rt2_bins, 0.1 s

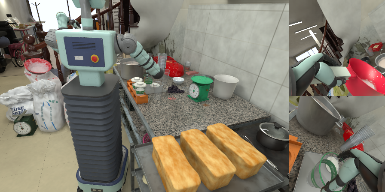R 485 -354 148, 0 0 -100, 97 -23 0, 81, tips 12 -12 103, 18 90 104, 3 86 105. L 538 300 543, 43 -28 -86, -90 -5 -44, 27, tips 13 -18 105, 17 -57 105, 3 -58 105. Base. Camera -1030 -417 731, 88 6 -47, 8 -100 3

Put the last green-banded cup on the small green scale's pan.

0 128 128 128 128 128 128 27 128 129 128 128 127 128 128 127 128 128 128 128 128 128 128 218 128 128 128 128 128 128 128 128 128 128 128 128
